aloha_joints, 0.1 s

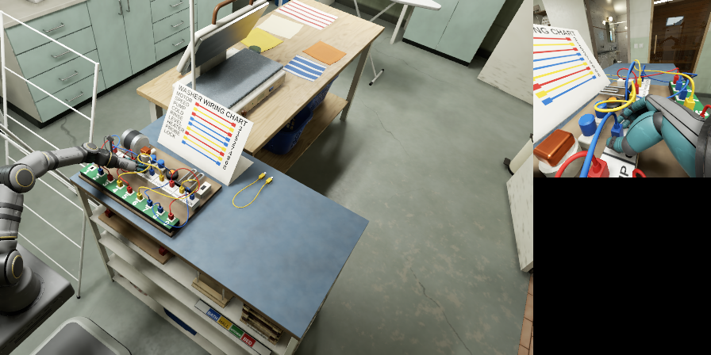R joints -39 56 -30 71 135 -45 -16, 677 71 970, 74 -2 -67, -3 -100 0, 26, tips 13 20 105, 18 59 105, 3 60 105. Torso joints 575. Base. Camera -61 -834 2156, 62 28 -73, 52 -84 12
[-0.680, 0.983, -0.517, 1.241, 2.360, -0.783, -0.281, 0.33, 0.013, 0.020, 0.105, 0.018, 0.059, 0.105, 0.003, 0.060, 0.105, 0.575, 0.000, 0.000, 0.000]

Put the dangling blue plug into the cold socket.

[-0.680, 0.984, -0.517, 1.241, 2.360, -0.782, -0.281, 0.39, 0.013, 0.017, 0.105, 0.018, 0.061, 0.105, 0.004, 0.061, 0.105, 0.575, 0.000, 0.000, 0.000]
